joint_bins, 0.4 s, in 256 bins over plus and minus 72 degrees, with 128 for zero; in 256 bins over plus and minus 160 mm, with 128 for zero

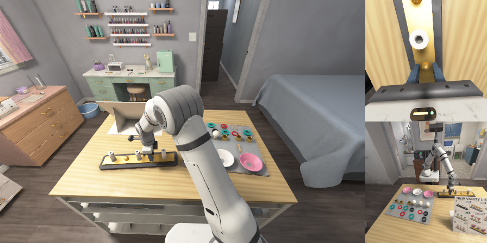R joints -39 37 101 0 42 -54, 484 347 864, 0 -1 -100, 100 6 0, 33. Torso joints 471. Base. Camera 9 153 1514, 78 2 -63, 3 -100 0

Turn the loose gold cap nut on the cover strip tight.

128 128 128 128 128 43 77 128 128 128 128
